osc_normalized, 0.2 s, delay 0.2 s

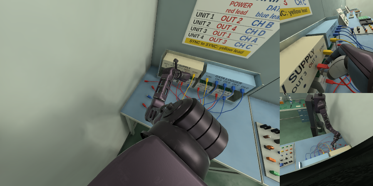R 233 -647 1029, 25 -76 -60, -95 -31 0, 2, tips 13 28 104, 13 48 106, 5 38 53, -9 36 47, -18 35 43. Base. Head -45 55. Camera 100 -52 1526, 41 -40 -82, -71 -71 0

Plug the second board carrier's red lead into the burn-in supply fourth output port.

[0.005, -0.003, -0.001, 0.000, 0.000, 0.000, 1.00, 0.000, 0.000, 0.000, 0.000, 0.000, 0.000, 0.000, 0.000, 0.000, 0.000, 0.000, 0.000, 0.000, 0.000, 0.000, 0.000, 0.000, 0.000, 0.000, 0.000]
